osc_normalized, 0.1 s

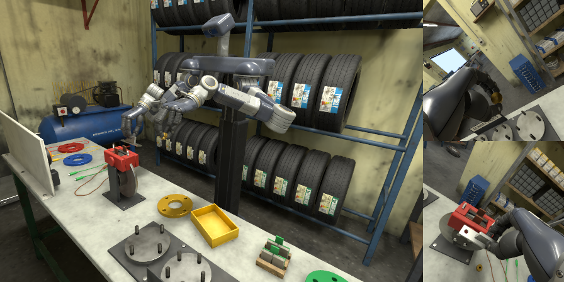R 570 -20 1054, 23 10 -97, 96 12 24, 3, tips 15 37 124, 24 55 125, 6 55 125, -10 42 56, -22 42 51. L 603 290 1153, 44 7 -90, -89 -12 -44, 19, tips 15 -30 124, 24 -64 125, 7 -63 125, -10 -43 56, -22 -42 51. Base. Camera 974 855 1379, -68 -65 -34, -70 71 5

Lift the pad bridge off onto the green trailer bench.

[-0.060, -0.038, -0.119, -0.002, -0.008, 0.000, 1.00, 0.000, 0.000, 0.000, 0.000, 0.000, 0.000, 0.000, 0.000, 0.000, 0.000, 0.000, 0.000, 0.000, 0.000, 0.000, 0.000, 0.000, 0.000, 0.000, 0.000, 0.000, 0.92, 0.000, 0.000, 0.000, 0.000, 0.000, 0.000, 0.000, 0.000, 0.000, 0.000, 0.000, 0.000, 0.000, 0.000, 0.000, 0.000, 0.000, 0.000]
